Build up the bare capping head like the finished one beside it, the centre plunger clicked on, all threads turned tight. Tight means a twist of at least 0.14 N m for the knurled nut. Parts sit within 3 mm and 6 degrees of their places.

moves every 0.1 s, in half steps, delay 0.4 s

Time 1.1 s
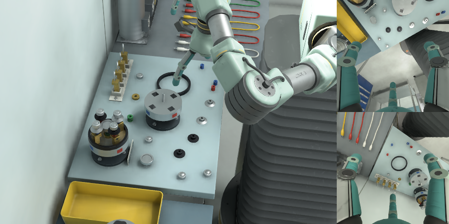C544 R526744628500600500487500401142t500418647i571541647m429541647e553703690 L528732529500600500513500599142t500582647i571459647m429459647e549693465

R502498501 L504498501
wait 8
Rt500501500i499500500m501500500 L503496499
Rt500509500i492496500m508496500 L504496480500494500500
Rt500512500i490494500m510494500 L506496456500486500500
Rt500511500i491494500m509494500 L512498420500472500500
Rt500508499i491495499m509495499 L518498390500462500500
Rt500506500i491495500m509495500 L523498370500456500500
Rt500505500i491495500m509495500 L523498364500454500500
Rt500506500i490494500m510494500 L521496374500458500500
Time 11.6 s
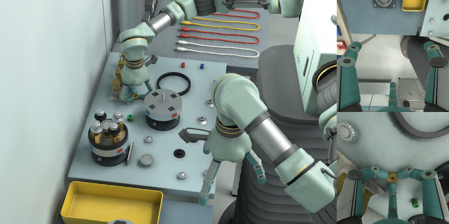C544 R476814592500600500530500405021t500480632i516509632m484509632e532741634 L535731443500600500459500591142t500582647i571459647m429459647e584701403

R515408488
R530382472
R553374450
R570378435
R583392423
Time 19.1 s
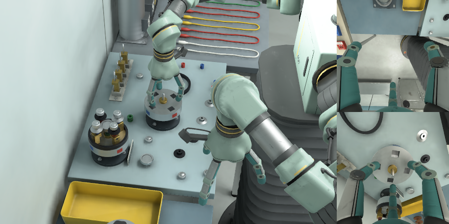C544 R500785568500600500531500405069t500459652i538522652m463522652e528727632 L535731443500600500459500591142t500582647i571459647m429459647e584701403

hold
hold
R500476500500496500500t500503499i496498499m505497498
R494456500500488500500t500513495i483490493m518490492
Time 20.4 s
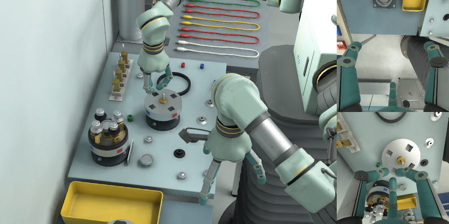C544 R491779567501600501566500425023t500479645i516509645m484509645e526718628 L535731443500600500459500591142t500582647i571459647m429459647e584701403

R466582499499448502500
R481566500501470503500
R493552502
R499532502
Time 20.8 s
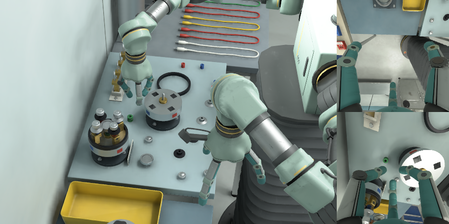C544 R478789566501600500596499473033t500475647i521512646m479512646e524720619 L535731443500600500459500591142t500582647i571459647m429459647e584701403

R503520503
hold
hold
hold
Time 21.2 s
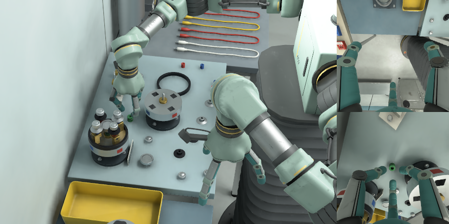C544 R474801566501600500600499496033t500475647i521512646m479512646e523727614 L535731443500600500459500591142t500582647i571459647m429459647e584701403

hold
R502516501t500506500i496498500m504498500
R502532501
R502538501t500506500i496498500m504498500
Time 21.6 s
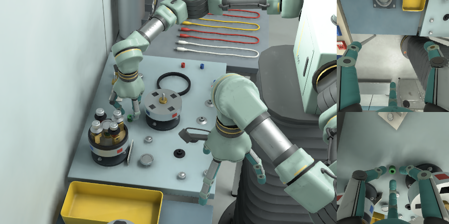C544 R474804566500600501600500496033t500475647i521512646m479512646e523729614 L535731443500600500459500591142t500582647i571459647m429459647e584701403

R501528503t500506500i496497500m504498500
Rt500505500i496497500m504498500
Rt500506500i496497500m504497500
Rt500506500i496498500m504497500
R502498501t500501500i498499500m500499500
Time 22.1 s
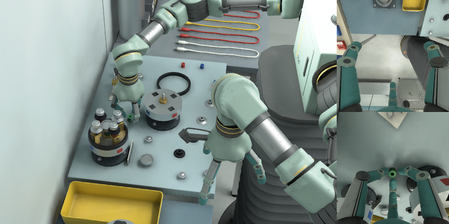C544 R474808566500600501600500496025t500481647i518511647m482511647e524732613 L535731443500600500459500591142t500582647i571459647m429459647e584701403

Rt500505497i493496496m507496496
Rt500509494i487493492m513492492
Rt500513493i483490490m517490490
Ri484491491
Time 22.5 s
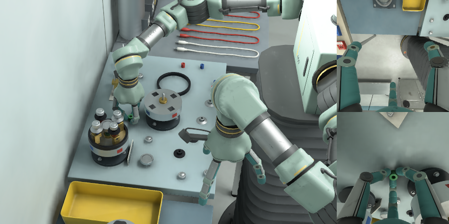C544 R473810566500600501600500496016t500486647i515508647m485509647e524733612 L535731443500600500459500591142t500582647i571459647m429459647e584701403

Ri485492491
R503496503
R503494503
R503488503
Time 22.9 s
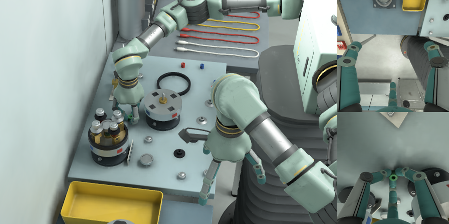C544 R473810566500600501600500496013t500487646i513507646m486508646e524733612 L535731443500600500459500591142t500582647i571459647m429459647e584701403

R504476501
R506446502
R514414503
R534378505e501434540
R558360505e506422553
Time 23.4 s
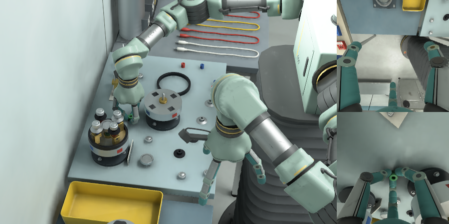C544 R473810566500600501600500496013t500488646i513507646m486508646e524733612 L535731443500600500459500591142t500582647i571459647m429459647e584701403

R588360509
R608376511
R616408512i485494492m517491490
R606442511
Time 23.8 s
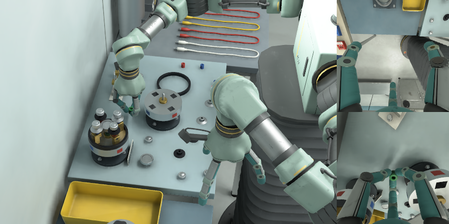C544 R475799566500600501600500496013t500488646i513507646m486508646e523726616 L535731443501600500459500591142t500582647i571459647m429459647e584701403

R578478507
R547504505499500497500
R522516503
R509518503
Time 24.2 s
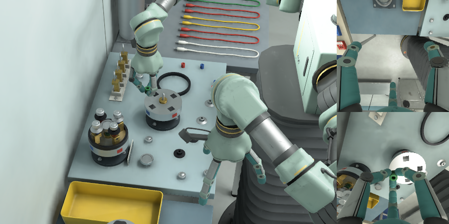C544 R490778567499600501600501496013t500488646i513507646m486508646e526714627 L535731443500600500459500591142t500582647i571459647m429459647e584701403

hold
hold
hold
hold
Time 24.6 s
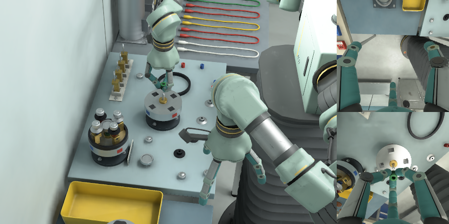C544 R499776568500600500600500496013t500488646i513507646m486508646e528713632 L535731443500600500459500591142t500582647i571459647m429459647e584701403

R501508503
R499516504
R499520504
R501518504
R501514503
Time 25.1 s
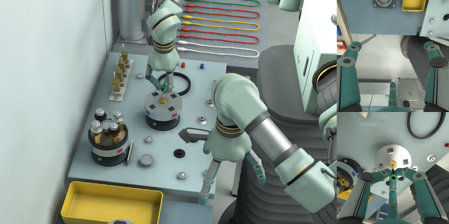C544 R500778568500600500600500496013t500488646i513507646m486508646e528714632 L535731443500600500459500591142t500582647i571459647m429459647e584701403

R503512503
hold
hold
hold
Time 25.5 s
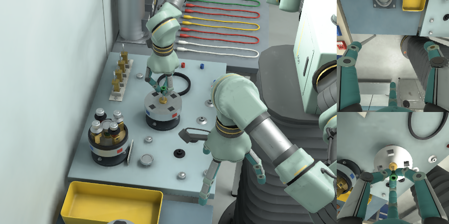C544 R499781568501600500600499496013t500488646i513507646m486508646e528716632 L535731443500600500459500591142t500582647i571459647m429459647e584701403

hold
R502518501
R502536501
R504540501m518492490
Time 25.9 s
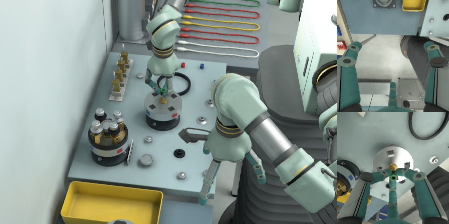C544 R499783568500600500600500496013t500488646i513507646m486508646e528717632 L535731443500600500459500591142t500582647i571459647m429459647e584701403

R503526503
R503512503
hold
hold
hold
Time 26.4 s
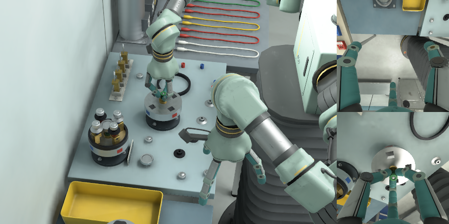C544 R499786568501600500600499496013t500488646i513507646m486508646e528720632 L535731443500600500459500591142t500582647i571459647m429459647e584701403

hold
R503498503t500506497i492497496m509496495
R503494503t500499500i499500500m501500500
R502472501t500498500i501501500m499501500
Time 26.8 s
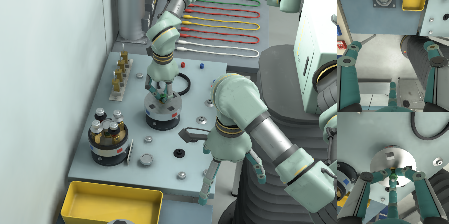C544 R499789568500600500600500496013t500488646i513507646m486508646e528721632 L535731443500600500459500591142t500582647i571459647m429459647e584701403

R501448496500502500500t500497500i502501500m498501500
R495432471500514500500t500497500i503502500m497502500
R490438442500530500500t500491500i507504500m493504500
R481468405500550500500t500483500i515509500m486508500
R475500380500564500500t500483500i515509499m487507500
R473532368500570500500t500488500i510506500
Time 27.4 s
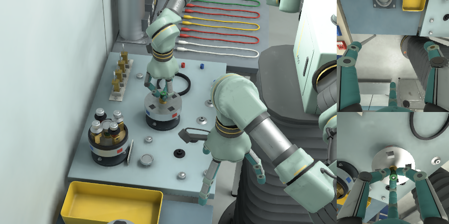C544 R499784568500600500600500495018t500485646i515509646m484510646e528719632 L535731443501600500459500591142t500582647i571459647m429459647e584701403

R473550366499572502500
R474564371499572502500
R476572376499568502500
R478576389499560502500
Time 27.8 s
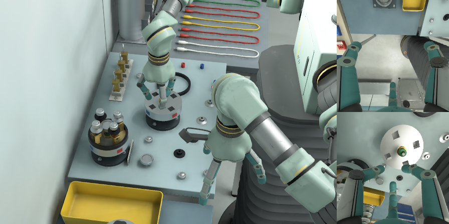C544 R496780553501600500595499469050t500468646i529517646m472517647e524716620 L535731443500600500459500591142t500582647i571459647m429459647e584701403

R483576408499550502500
R489566437499534502500
R496554467499520502500
R499536489
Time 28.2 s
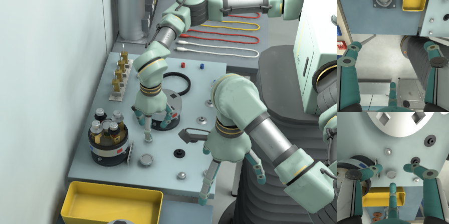C544 R492789534501600500579500438055t500465646i531518646m469518647e521725598 L535731443500600500459500591142t500582647i571459647m429459647e584701403

R500522500
R502510501
hold
hold
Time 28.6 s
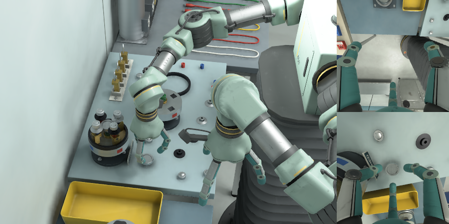C544 R489801521500600500562500421055t500465646i531518646m469518647e524733583 L535731443500600500459500591142t500582647i571459647m429459647e584701403

hold
R503498503
hold
R503504503t500505500i496498500m504498500
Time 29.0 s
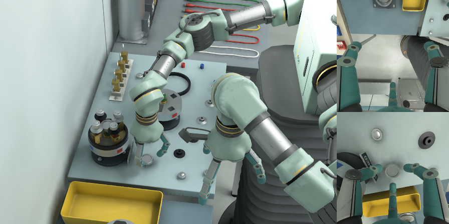C544 R489804521500600500561500421055t500465646i531518646m469518647e525735582 L535731443500600500459500591142t500582647i571459647m429459647e584701403

R501516503
R500524500i496498500m504498500
R500522500t500505500i496498500m504497500
R502514501i496498500m504497500
Rt500505500i496498500m504497500
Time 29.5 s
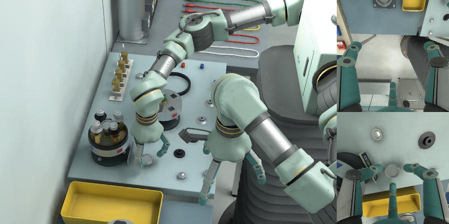C544 R489804521500600500561500421055t500465646i531518646m469518647e525735582 L535731443500600500459500591142t500582647i571459647m429459647e584701403

Rt500505500i496498500m504498500
Rt500499500i496498500m504498500
Rt500501500i500499500m501500500
Rt500512495i486491493m515491493
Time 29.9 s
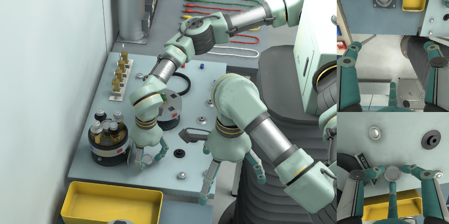C544 R489808521500600500561500421042t500472646i526515646m475514647e525738580 L535731443500600500459500591142t500582647i571459647m429459647e584701403

Rt500525489i472484484m528484483
R501496503t500532482i463479473m537478472
R501494503t500530483i464480474m536479473
R503486503
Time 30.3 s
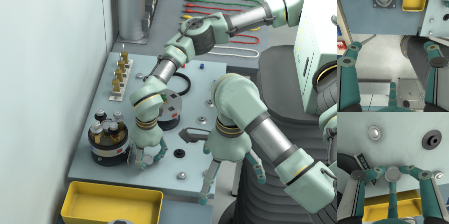C544 R489808521500600500561500421037t500474647i523514647m477513647e525738580 L535731443500600500459500591142t500582647i571459647m429459647e584701403

R504476506
R508450520t500528484
R511426542
R519402574
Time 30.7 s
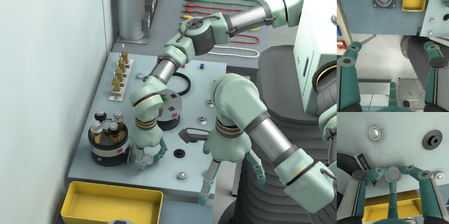C544 R488808521500600500561500421032t500477646i522513646m479512646e525738580 L535731443500600500459500591142t500582647i571459647m429459647e584701403

R526390604e482442616
R533390627
R536394639
R537402646
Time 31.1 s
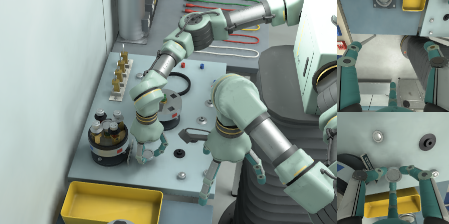C544 R489804522500600500562500421032t500477645i522513646m479513646e524734584 L535731443500600500459500591142t500582647i571459647m429459647e584701403

R536412645
R536430632
R529452613
R522482579
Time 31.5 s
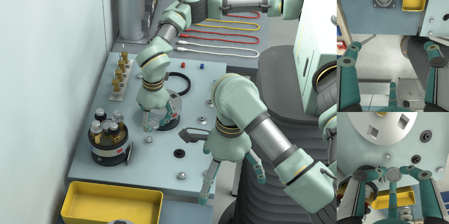C544 R493786541499600500561500421032t500477645i522513646m479513646e522725606 L535731444500600500459500591142t500582647i571459647m429459647e584701403

R514506547
R508520522
R504520508
hold
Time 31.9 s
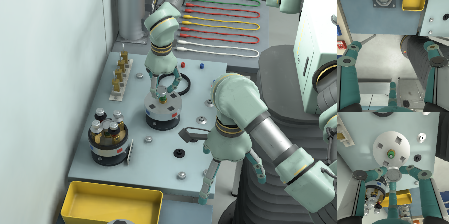C544 R498774560499600500561500421032t500477645i522513646m479513646e526717628 L535731443500600500459500591142t500582647i571459647m429459647e584702403

hold
hold
hold
R501508503
